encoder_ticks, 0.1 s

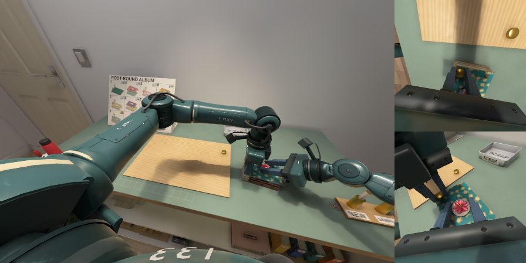R joints 81 42 -98 96 120 -29 -47, 513 -26 58, 19 80 -56, 97 -23 0, 40. L joints 89 18 -92 87 -91 88 167, 473 31 56, -1 0 -100, 99 13 -1, 21. Torso joints 310. Base. Head 29 36. Camera 106 42 454, 71 39 -59, 49 -87 0
2969,2527,937,3139,3416,1722,1510,40,3059,2250,998,3042,1017,3044,3952,21,310,0,0,2048,2379,2458

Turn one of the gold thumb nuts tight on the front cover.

2969,2527,937,3139,3416,1721,1510,30,3059,2249,998,3041,1017,3044,3929,17,310,0,0,2048,2378,2458
